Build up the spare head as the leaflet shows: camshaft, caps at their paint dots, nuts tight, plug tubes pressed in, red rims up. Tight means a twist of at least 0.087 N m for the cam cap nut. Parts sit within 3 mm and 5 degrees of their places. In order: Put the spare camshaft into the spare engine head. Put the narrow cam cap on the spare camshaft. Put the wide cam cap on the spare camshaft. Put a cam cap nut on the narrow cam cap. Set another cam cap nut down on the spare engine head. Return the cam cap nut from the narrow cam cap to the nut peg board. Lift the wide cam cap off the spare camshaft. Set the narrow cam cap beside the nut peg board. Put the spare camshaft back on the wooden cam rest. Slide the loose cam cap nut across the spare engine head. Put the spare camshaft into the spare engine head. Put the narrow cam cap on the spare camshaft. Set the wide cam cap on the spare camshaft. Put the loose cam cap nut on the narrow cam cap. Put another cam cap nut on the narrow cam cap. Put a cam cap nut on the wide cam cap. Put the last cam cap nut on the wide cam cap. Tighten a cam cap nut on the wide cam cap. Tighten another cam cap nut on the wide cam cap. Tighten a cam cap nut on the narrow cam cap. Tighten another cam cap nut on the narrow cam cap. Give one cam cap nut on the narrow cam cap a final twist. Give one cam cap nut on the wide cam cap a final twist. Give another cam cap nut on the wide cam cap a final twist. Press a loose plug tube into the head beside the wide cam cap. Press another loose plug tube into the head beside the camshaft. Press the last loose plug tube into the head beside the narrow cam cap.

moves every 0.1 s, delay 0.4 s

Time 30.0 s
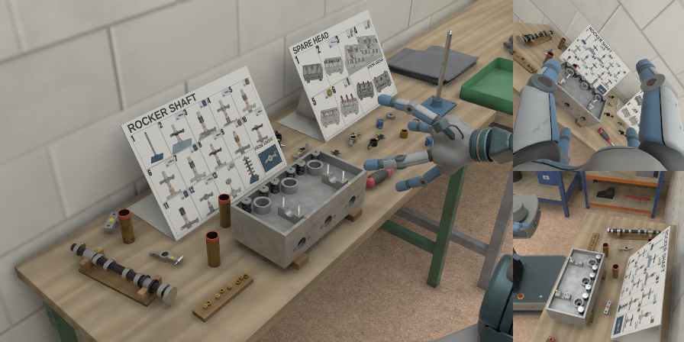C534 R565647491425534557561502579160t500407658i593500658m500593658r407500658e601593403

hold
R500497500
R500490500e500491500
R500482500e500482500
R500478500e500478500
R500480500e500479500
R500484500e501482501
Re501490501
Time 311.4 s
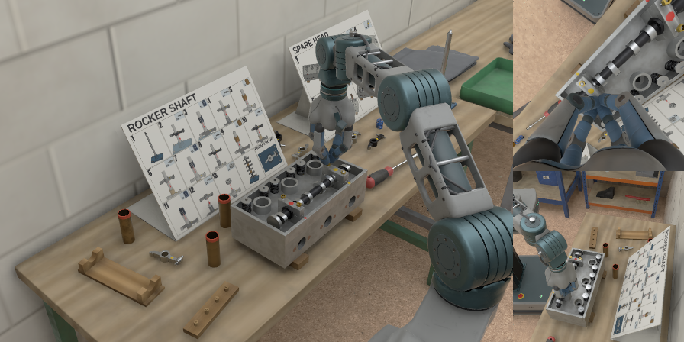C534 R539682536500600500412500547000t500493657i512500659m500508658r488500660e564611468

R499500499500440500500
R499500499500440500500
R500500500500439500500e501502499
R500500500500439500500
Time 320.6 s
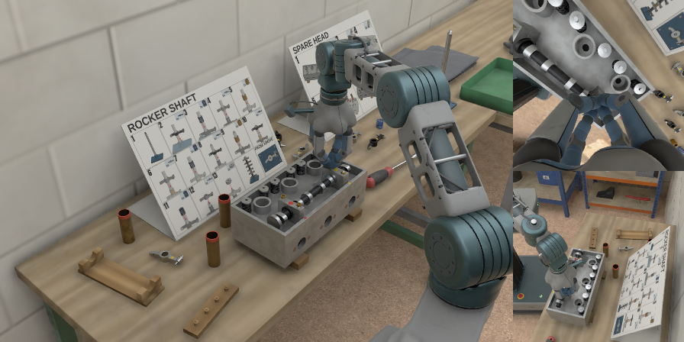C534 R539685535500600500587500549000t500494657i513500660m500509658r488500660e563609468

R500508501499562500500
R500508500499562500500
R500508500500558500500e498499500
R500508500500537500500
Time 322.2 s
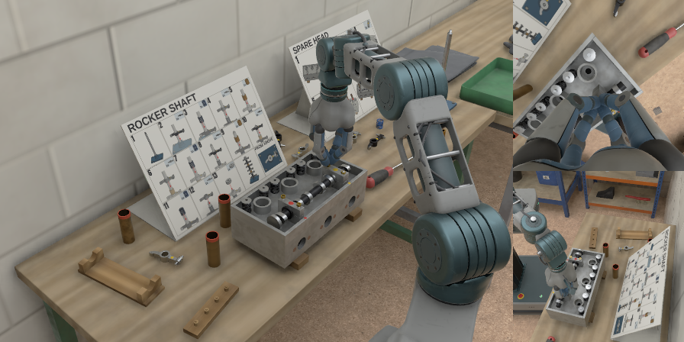C534 R539683536500600500589500454000t500494657i513500659m500509658r488500660e562606468

R501500500500439500500
R500500500500439500500e502505500
R499500500500439500500
R500500500500440500500
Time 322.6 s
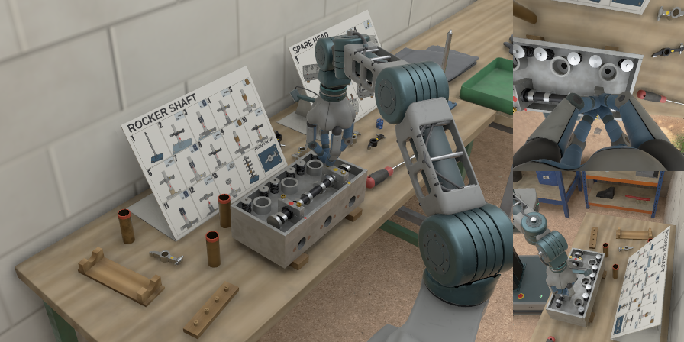C534 R539683535500600500586500550000t500494657i512500659m500508658r488500660e563608468

R500500500500440500500e501505501
R499501500500439500500
R500500500500439500500
R500500499500440500500
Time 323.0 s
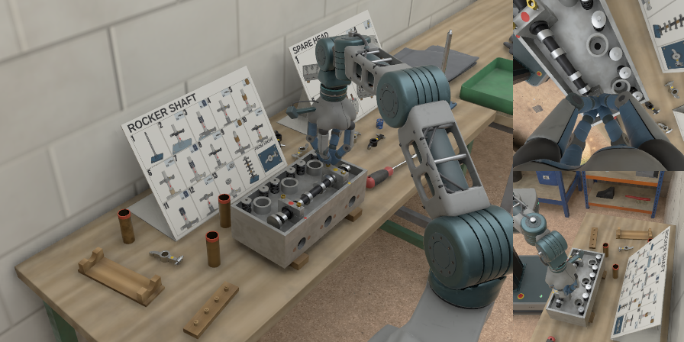C534 R539683536500600500525500597000t500494657i512500659m500508658r488500660e564609468

R500500499500440499500e500505499
R500500500500439499500
R500500500500439500500
R499500500500440500500
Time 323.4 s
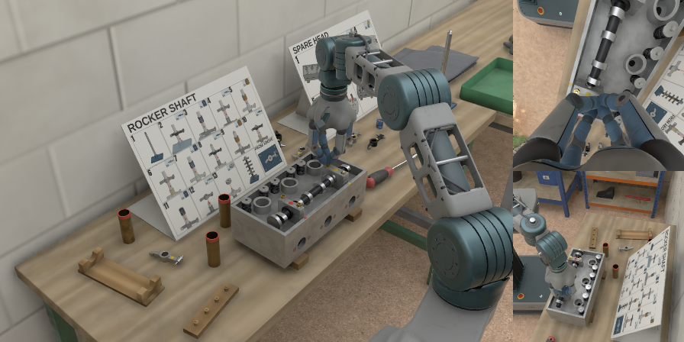C534 R539683536500600500440500580000t500494657i512500659m500508658r488500660e564610468

R500500500500440500500e501504500
R500500500500439500500
R500500500500439500500
R500500500501440500500
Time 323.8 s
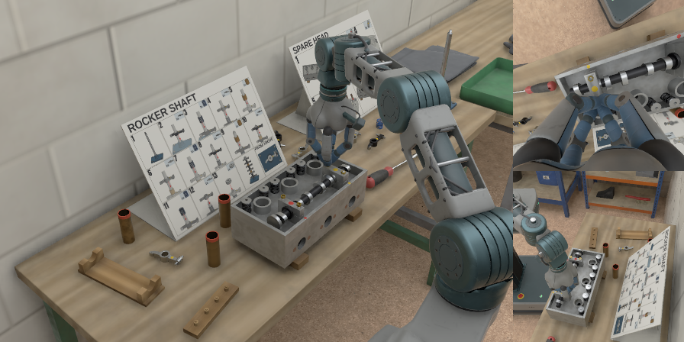C534 R539683535500600500400500503000t500494657i512500659m500508658r488500660e564611468

R500500500501440500500e502503498
R501500500500439500500
R500502500500443500500
R499509500500464500500
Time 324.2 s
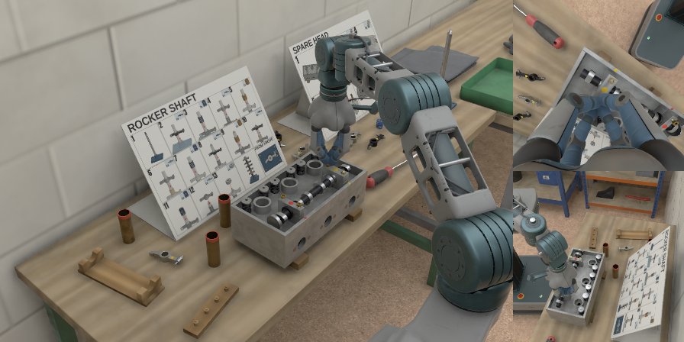C534 R539683536500600500435500424000t500494657i512500659m500508658r488500660e565612468

R500515499500491500500
R500511500500523500500
R500508500500548500500t500510495e500503500
R500508500499559499500t500508496i482500490m500486492r518500490e498503500
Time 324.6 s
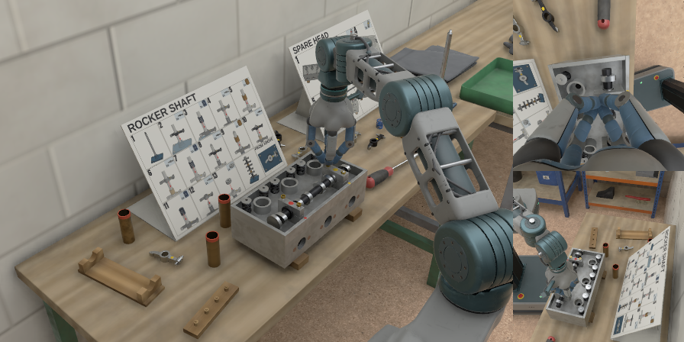C534 R539685536500600500505500400000t500494657i512500659m500508658r488500660e565614468

R501508500499562500500t500505499i488500494m500492496r513500494e499500501
R500508500499562500500t500505498e499500501
R500508499499562500500e499502501
R500509499499562500500m500491495r513500493
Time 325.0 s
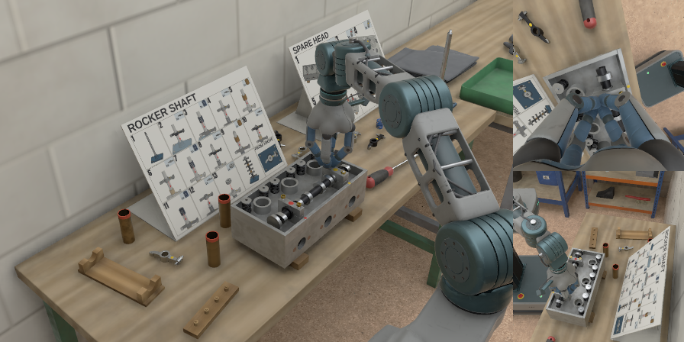C534 R539685536500600501443501418000t500494657i512500659m500508658r488500660e565614468

R500508499499562500500
R500508500498562500500
R500508500498562500500e500502502
R500508499499562500500e501503501
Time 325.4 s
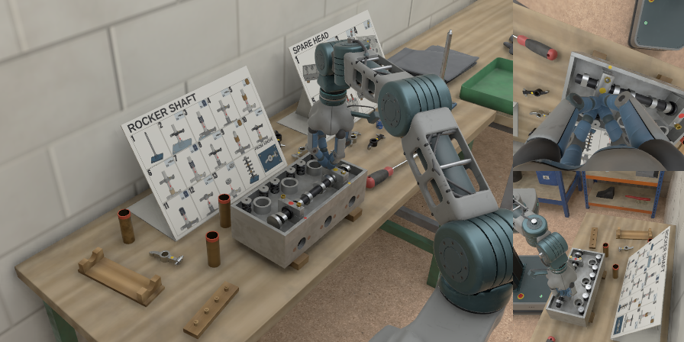C534 R539685536500600501401501483000t500494657i512500659m500509658r487500660e564613468

R500508499500562500500
R499508500499561501500
R499508500499561501500
R499508500499562500500e499498501
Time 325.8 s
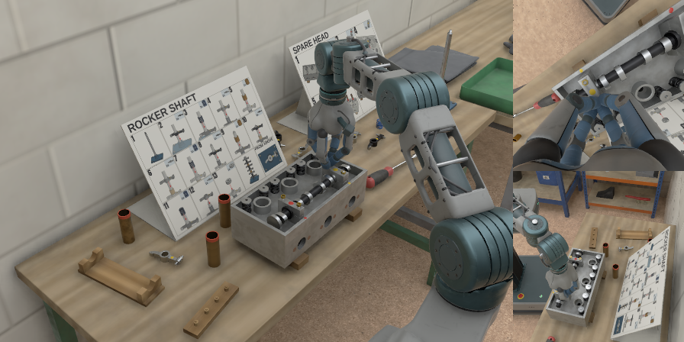C534 R539685536501600500425500567000t500494657i512500659m500509658r487500660e564612468

R499508500500562500500e499499501
R499508501500562500500
R499508501500562500500
R499508501499562500500e500500500
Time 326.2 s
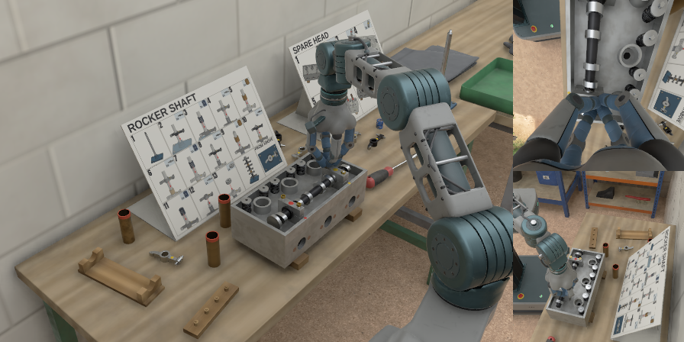C534 R539685535500600500517500599000t500494657i512500660m500507657r487500660e564610469

R500508501500562500500e500502501
R500508501500561500500
R500508501500561500500i486500493m500492496r514500493
R500508501500562500500t500506497i485500492m500491495r515500492
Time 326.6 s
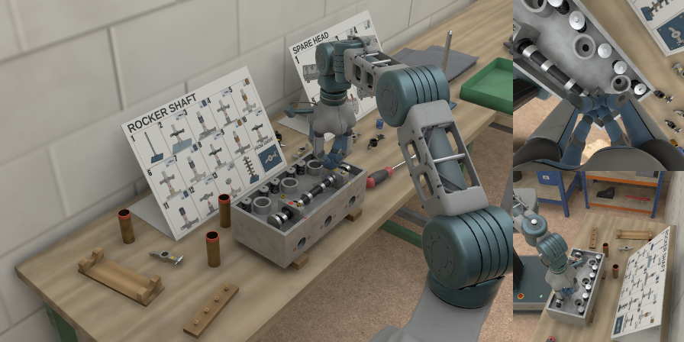C534 R539685535500600500582500558000t500494657i513500660m500507657r487500660e563609469

R500508501500562500500t500505498i486500493m500492496r514500493
R500508501499562500500e499500500
R501507501499558500500i487500493r513500493
R501508500499537500500
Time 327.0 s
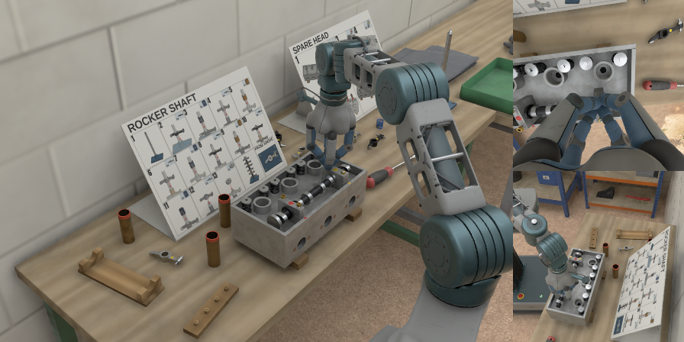C534 R539685535499600501596501473000t500494657i513500660m500507657r487500660e562607468

R501508500500515500500i486500493r514500493
Rt500504498i486500493
Rt500505498
R501506500t500506497i485500492m500490495r516500492
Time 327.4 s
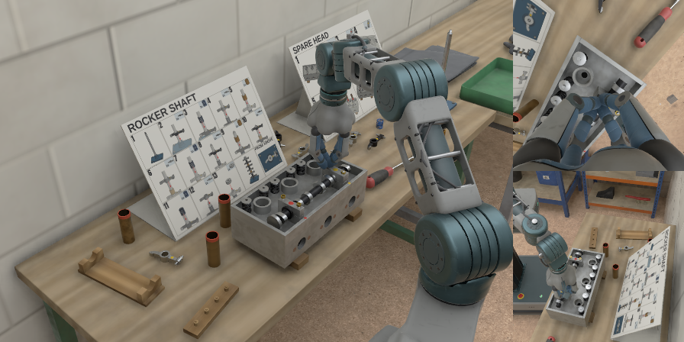C534 R539685535499600501551501414000t500495657i513500660m500507657r487500660e562606468

R501500500i483500491m500489494r517500491
R501493500499497499500t500507496i482500490m500488493r518500490
R500492500499476500500t500508495i481500489m500487492r519500489
R500495500500453500500t500510495i480500489m500485492r520500489
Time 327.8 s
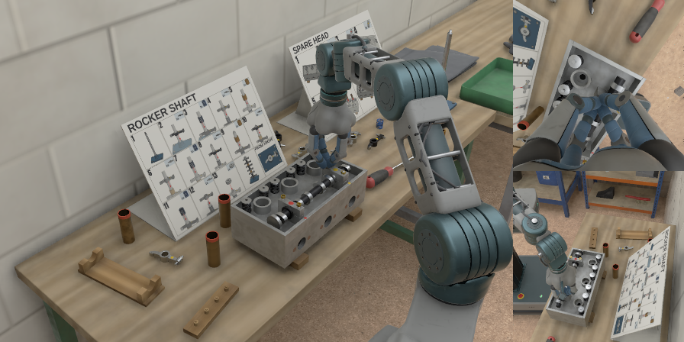C534 R539685535499600502550502413000t500495657i513500660m500507657r487500660e562605468

R500499500500442500500t500510494i479500488m500484491r521500488e503505501
R500500501500439500500
R500500500500439500500
R500500500500439500500e503505500
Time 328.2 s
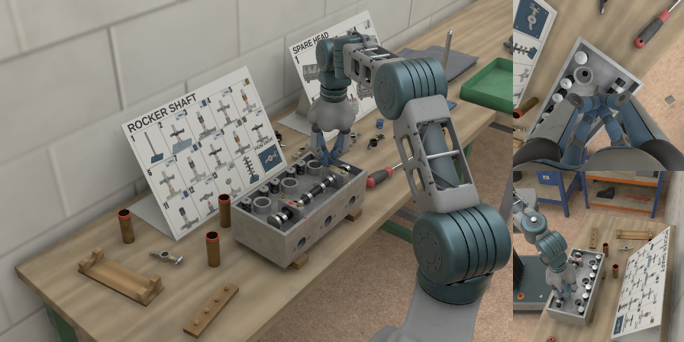C534 R539683535500600500576501436000t500494657i513500659m500508657r488500660e562605468

R500500500500440500500
R500500500500440500500
R499500500500439500500e502505500
R499500500500439500500
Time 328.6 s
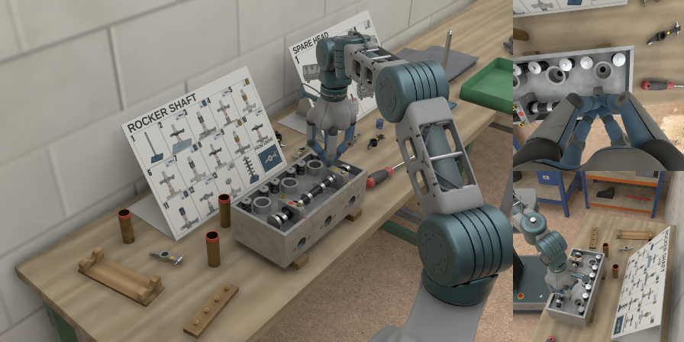C534 R539683536500600500595500531000t500494657i512500659m500508657r488500659e563607468

R501501499500439500500
R500501500500439500500e501506502
R500500500500440500500
R501500500500440500500
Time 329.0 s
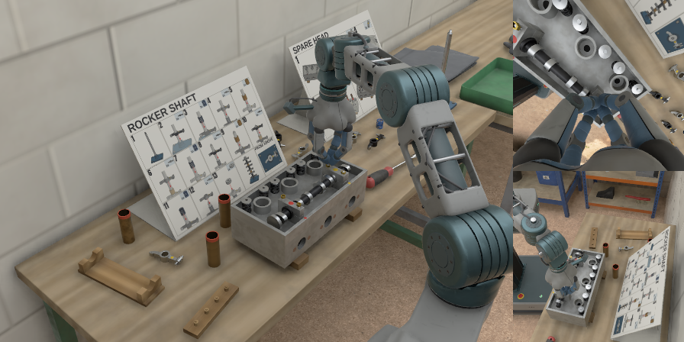C534 R539683536500600500535500593000t500494657i512500659m500508657r488500659e564609468

R500500500500439500500
R499500500500439499500e499506500
R500500500500440499500
R500500499500440500500
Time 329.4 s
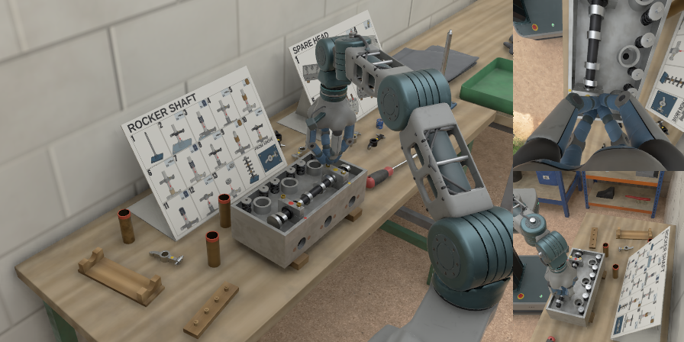C534 R539683536500600500459500591000t500494657i512500659m500508657r488500659e564611468

R499500500500439500500
R499500500500439500500e500504501
R500500500500440500500
R500501499500440500500
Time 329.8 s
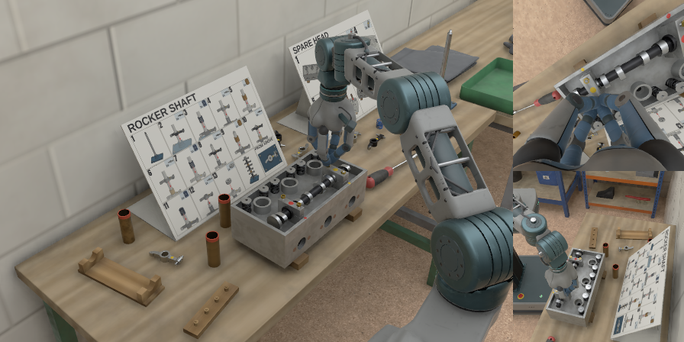C534 R539683535500600500403500525000t500494657i512500659m500508657r488500659e564612468

R500500500501439500500
R500500500501439500500e501501499
R501500500500440500500
R500501500500444500500
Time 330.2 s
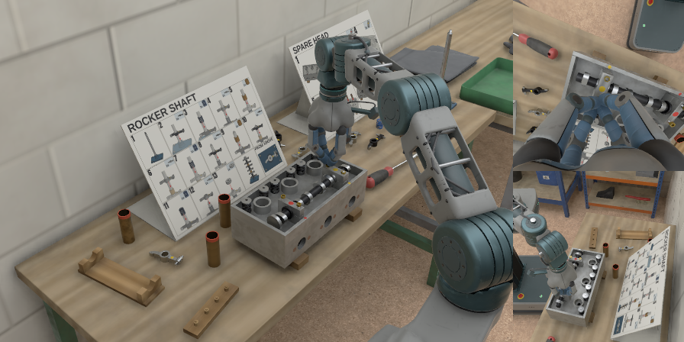C534 R539683535500600500420500440000t500494657i512500659m500508657r488500659e565613468

R499508500500464500500
R500515500500490500500
R500512500501523500500e500505501
R500508500500548500500t500509495i481500489m500487492r520500489e500503500
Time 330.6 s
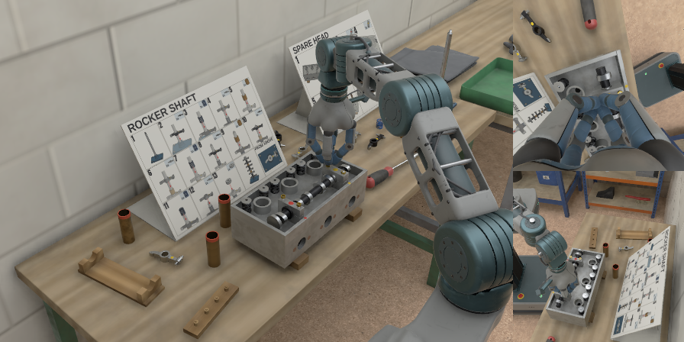C534 R539683536500600500495500400000t500494657i512500659m500508657r488500659e565613468

R500508500499559500500t500510495i480500489m500486492e499502501
R500508500499562500500e499502501
R500508500499562500500m500486492r521500488e498501503
R500508500499562500500t500507497i488500494m500492496r515500493e498501503
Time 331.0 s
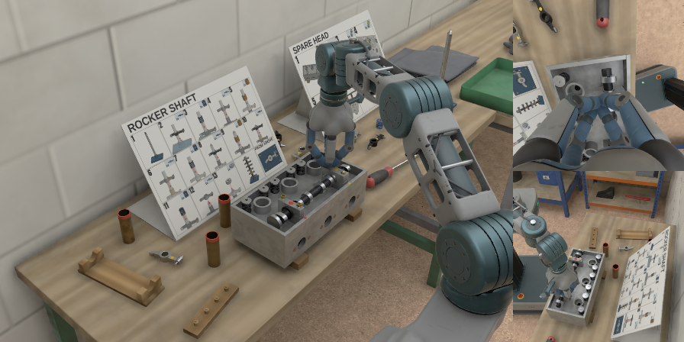C534 R539686536500600501463501407000t500494657i512500659m500506656r488500660e565614468

R499508500499562500500t500506497i488500494m500493496r514500493e498501502
R499508500499562500500i488500494e498501502
R499508500499562500500t500507497i487500493m500492496e498501503
R499508500499562500500t500507496i486500492m500491495r516500491e499501502
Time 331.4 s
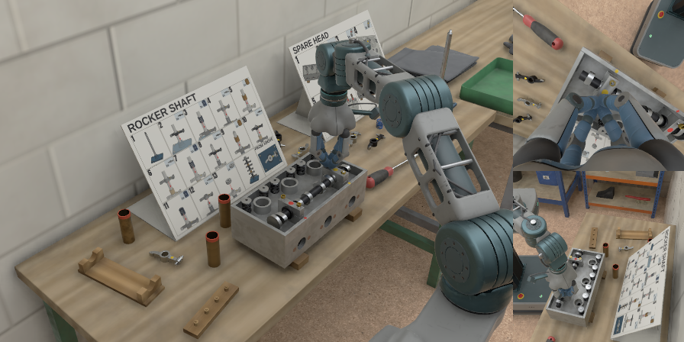C534 R539686536500600501404500472000t500493657i511500659m500507657r487500660e565613468

R499508500499562500500t500505498i488500494m500493497r514500493
R499508500499561500500
R499508501499561500500
R499508501499562500500t500505497i486500493m500492496r515500492e499500502
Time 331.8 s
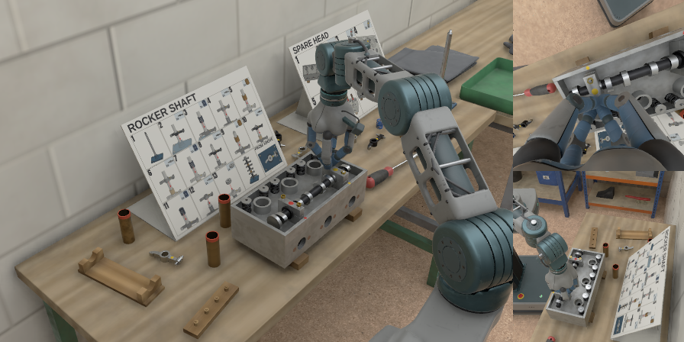C534 R539686535500600500418500558000t500494657i512500659m500507656r487500660e564613468

R499508500499562500500t500506496i484500491m500491495r517500491e500501501
R499508499499562500500t500508495i482500490m500490494r520500489
R498509497499562500500t500511495i480500489m500490494r522500488
R496510495499563500500t500515493i481500489m500489494r524500487e498499500
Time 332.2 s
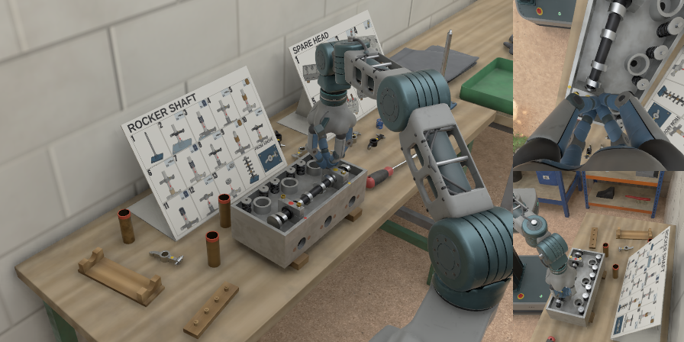C534 R540685536500600500494500600000t500493658i515500661m500506656r484500661e564611469

R496508499500563500500t500511495i481500490m500489494r519500490e498500501
R499508500499562500500t500506498i488500494m500494498r513500494e498499501
R498508501500562500500t500506497m500494497e498498500
R499508501500562500500
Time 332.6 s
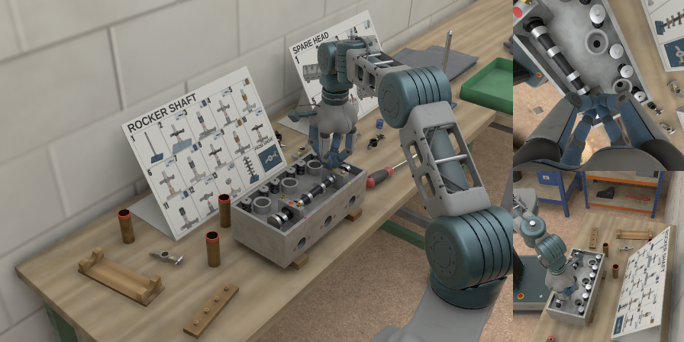C534 R540686535500600500574500567000t500493657i512500659m500506656r488500659e564609469

R499508500500562500500t500506497i487500493m500494497r514500493
R499508501499562500500i485500492m500492496r515500492
R499508501499562500500t500508496i484500491m500491495r516500491e497499501
R500508501500558500500t500508496i483500490m500490494r518500490e499500500
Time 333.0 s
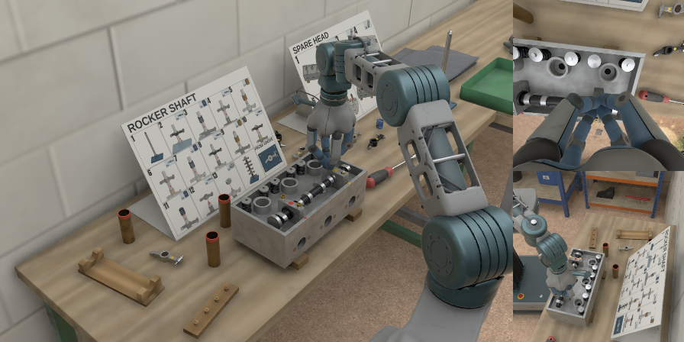C534 R539686535499600501600501495000t500493657i513500660m500506656r488500660e563608468

R500508500500537500500t500508496i482500490m500489494r518500490
Rt500509495i481500489m500487493r519500489
R500508500499504499500i479500488m500486492r521500488
hold
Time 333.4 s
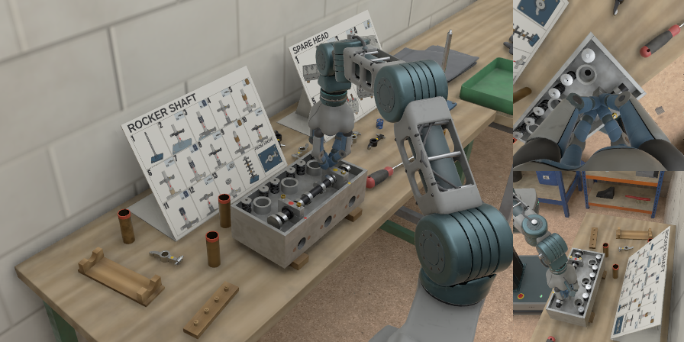C534 R539686535499600501555501416000t500495657i512500659m500506656r488500659e562606468

R500508500499501500500
hold
Ri479500488
R501506500
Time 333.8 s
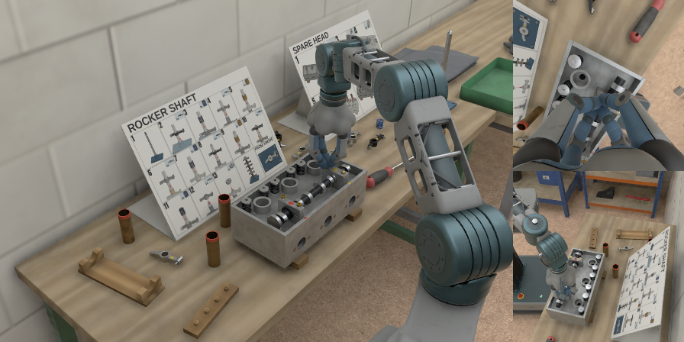C534 R539686535500600501550501413000t500495656i513500659m500506656r488500660e562606468

R501497500
R500488499500497500500
R496487495500476500500
R492493490500453500500
R489499490500442500500t500510495
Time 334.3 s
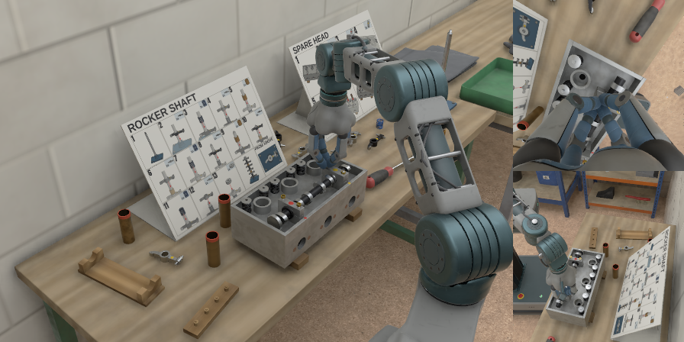C534 R539685535500600500550501413000t500494657i513500659m500506656r487500660e562606468

R489501489500439500500e500501495
R490500488500439500500e501502495
R491500488500440500500e500500494
R490500489500440500500e499499494
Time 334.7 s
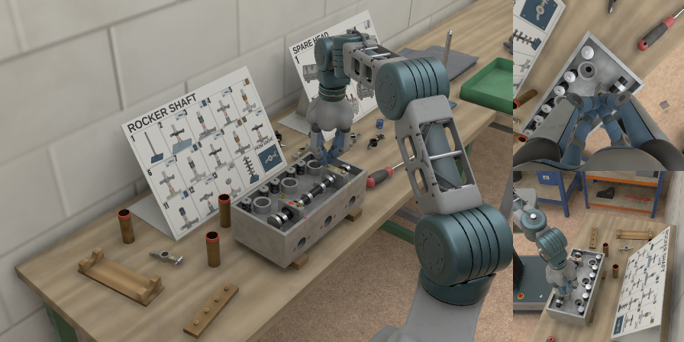C534 R537682533499600501583501444000t500494657i513500659m500507656r487500660e562604466

R489500489500439500500e499500494
R489500489500439500500e498500494
R490501489500440500500e498500495
R489500489500440500500e498500495
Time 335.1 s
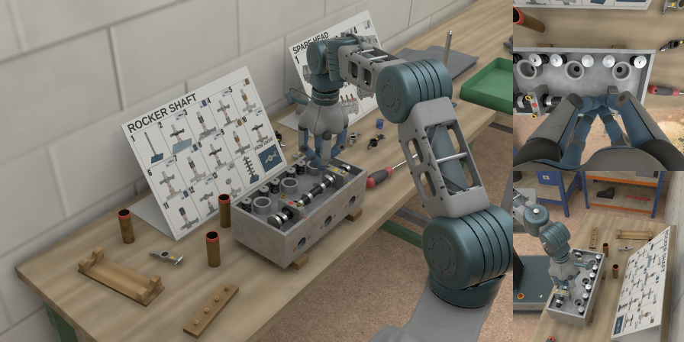C534 R533682528499600500595501530000t500494657i513500659m500507657r488500660e562604463

R490500489500439500500
R490500489499439500500
R490500489499440499500
R489500488500440500500e497500494
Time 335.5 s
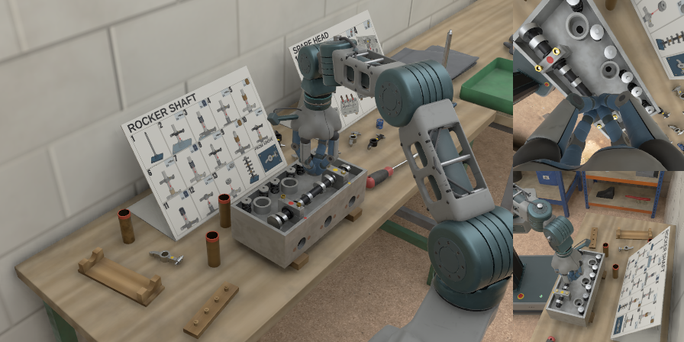C534 R528682523500600500536500593000t500494657i513500659m500507657r488500660e561604460

R489500488500439500500e498500492
R490500489500439500500e497500494
R490500489500440500500e497500495
R490500489500440500500
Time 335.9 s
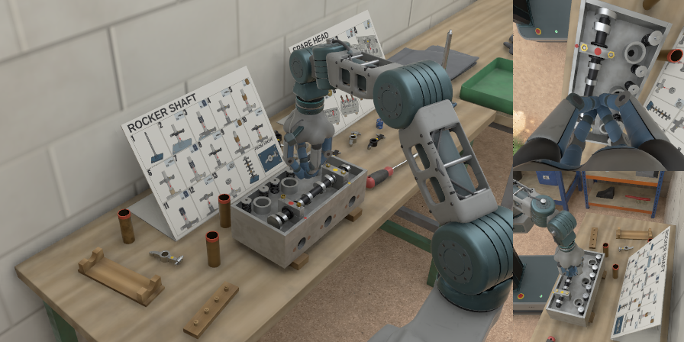C534 R523682517500600500440500580000t500494657i513500659m500507657r488500660e560603457

R490500488500439500500
R489500489500439500500
R489500489500439500500
R490500489500440500500e498499493
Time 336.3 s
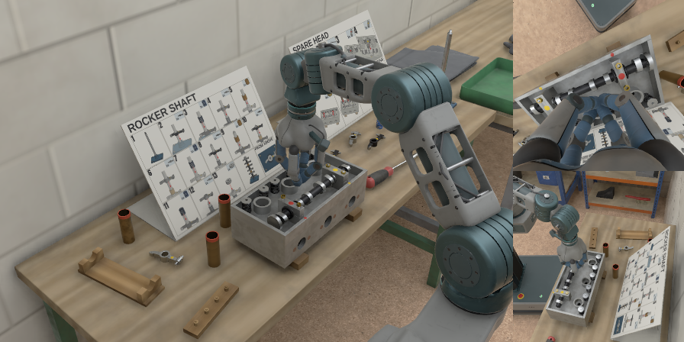C534 R520682513500600500401500514000t500494657i513500659m500507657r488500660e559603454

R490500488500440500500e498502494
R490500488500439500500e498501494
R490501490501443500500e497499494
R493508494501464500500
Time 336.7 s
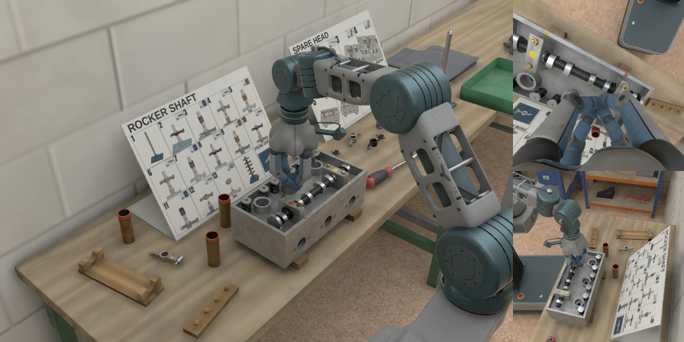C534 R515682508500600500436500423000t500494657i513500659m500507657r488500660e558601452

R498515497500491500500
R500512500500523500500
R500508500499548500500t500508496i482500490m500487493r519500490
R500508500499560500500i483500491m500488494r518500491e499504502
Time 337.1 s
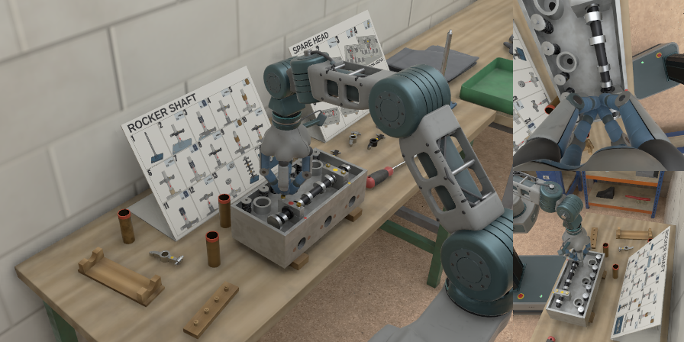C534 R511683504500600501503501400000t500494657i513500659m500507657r488500660e557602449

R501508499499562500500t500505498i487500494m500492497r513500494
R501508499499562500500m500492496r513500493
R501508499498562500500
R501508499498562500500e499502503
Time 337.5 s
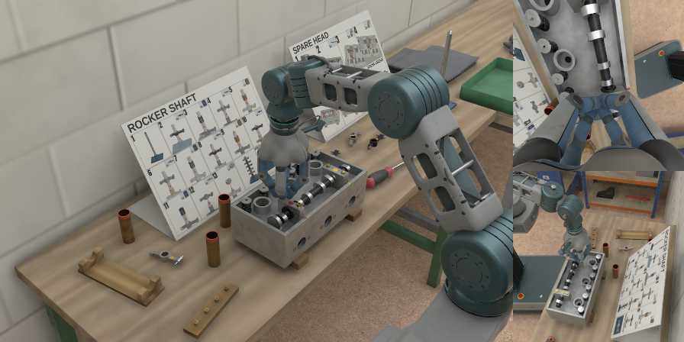C534 R511684504500600501463501407000t500494657i513500659m500508657r487500660e556602450

R500508499499562500500e499503501
R500508499499561500500e499504502
R500508499498561500500e500503503
R499508499498562500500e499501503
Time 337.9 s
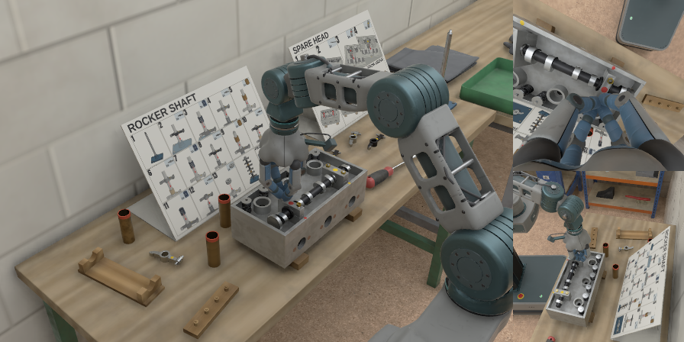C534 R511684504500600501404500472000t500494657i513500660m500508658r487500660e556601450

R499508499499562500500e499501502
R499508499499562500500e500500501
R499508500499562500500e500502502
R499508500499561500500
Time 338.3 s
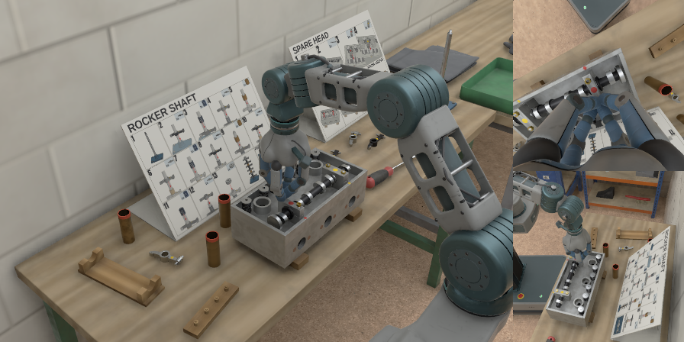C534 R511684504500600500418500557000t500494657i513500660m500509658r487500660e556601450

R499508500500561500500
R499508500500562500500
R499508501500562500500e499501501
R499508501500562500500e500503500
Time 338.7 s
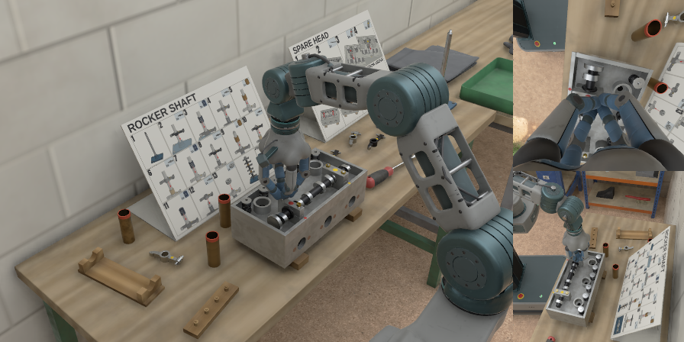C534 R511684503500600499494501600000t500494657i513500660m500509658r487500660e556601451

R499508501500562500500
R500508501500562500500
R500508501499562500500
R500508501499562500500e499502502
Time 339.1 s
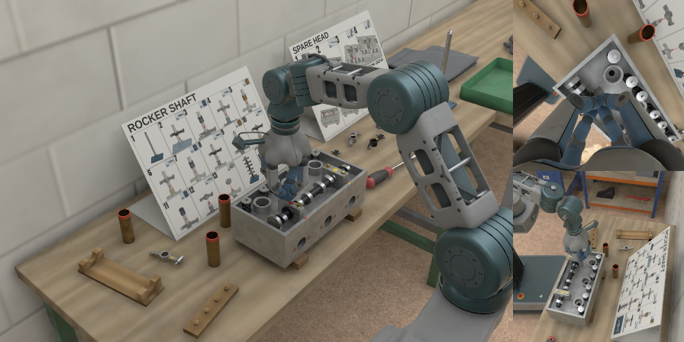C534 R511684503500600500574500567000t500494657i513500660m500509658r487500660e556600450

R500508501500558500500e499502500
R501508501500539499500e498503501
R501508501499519499500
R501508501499509500500
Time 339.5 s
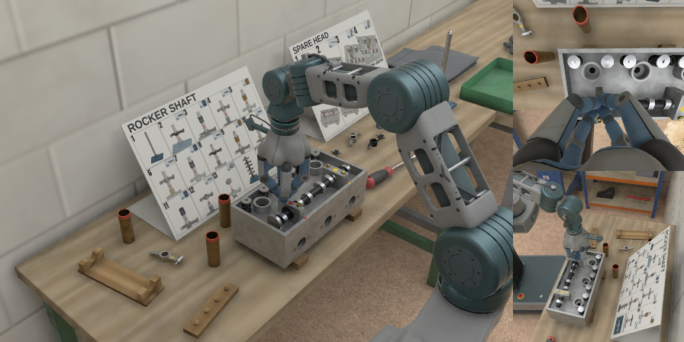C534 R511685503499600500599501484000t500495657i513500660m500509658r487500660e556599450

R501508500499507500500
R501507500499506499500
R501507501499506499500
R502507506500506499500e492491505
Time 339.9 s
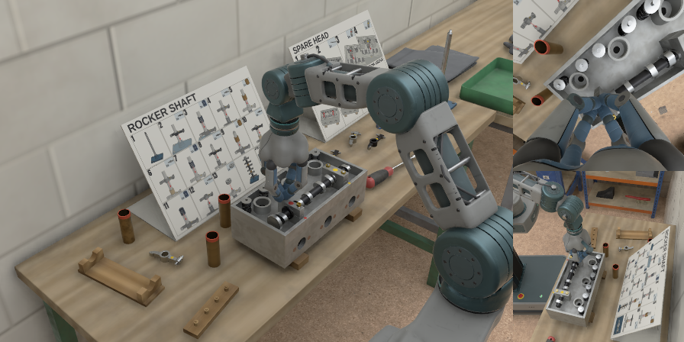C534 R511685503499600501580501440000t500495657i513500660m500509658r487500660e556599450

R503506508500507499500e485479505
R500507502499507499500e478474499
R499507496500506500500i486500493m500491496e479481494
R499507495500506500500t500506496i485500492m500489495r512500494e486491495
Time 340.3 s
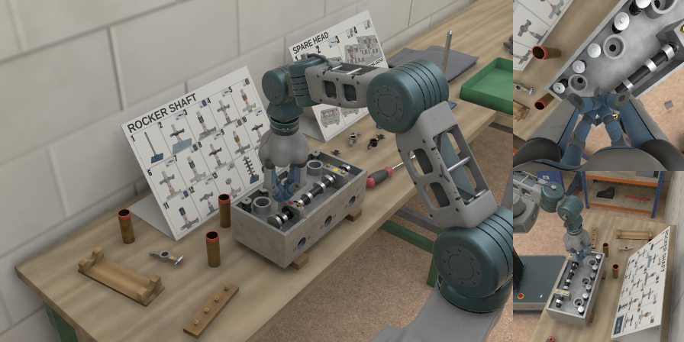C534 R511685503499600501575501434000t500495657i513500660m500509658r487500660e555598451

R499507496500506499500t500507496i484500491m500489494r514500493e490497498
R499507499499506499500t500509495i482500490m500488494r516500492e490498500
R499507499499506499500t500506497i487500493m500492496r512500494e488498499
R499507499499506499500e486497497
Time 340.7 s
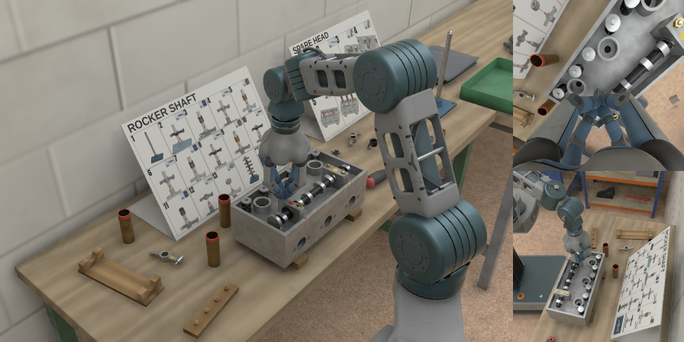C534 R511685504499600501569502428000t500493658i513500660m500508657r489500659e548589449

R499507499500506500500e486497496
R499507499500506500500e486498497
R499507499500506499500e487499497
R499507499499506499500e487500498
